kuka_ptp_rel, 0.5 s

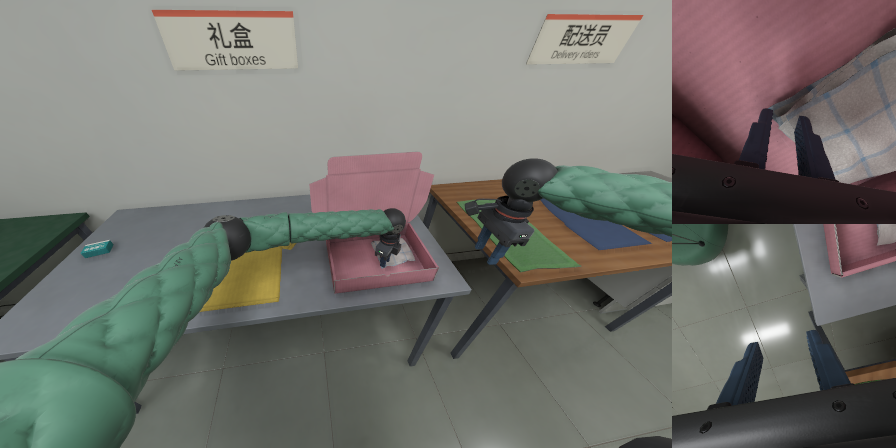R joints 120 84 -120 132 92 -88 -43, 529 -440 271, -1 0 -100, 100 0 -1, 45. L joints 73 4 -94 82 71 -81 128, 729 -252 30, 4 -3 -100, 75 -66 5, 24. Torso joints 728. Base. Camera 148 -14 699, 78 -6 -62, -8 -100 0

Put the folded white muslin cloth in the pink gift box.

L: PTP_REL {A1 -0.60, A2 -0.07, A3 -0.22, A4 -0.43, A5 -0.52, A6 0.43, A7 -0.19}
